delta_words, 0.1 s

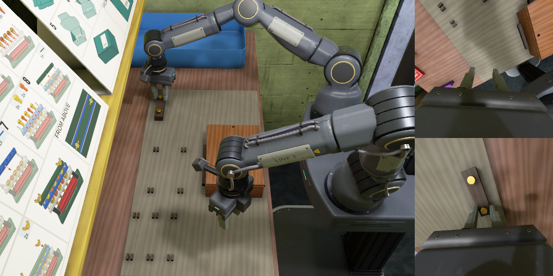R -169 994 1130, 0 100 0, -96 0 28, 27. L 54 871 547, 0 100 0, 62 0 78, 41. Base. Camera 1050, 0 73 68, 100 0 0

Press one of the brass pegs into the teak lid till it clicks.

R down 2 tipaway 0 B500500500
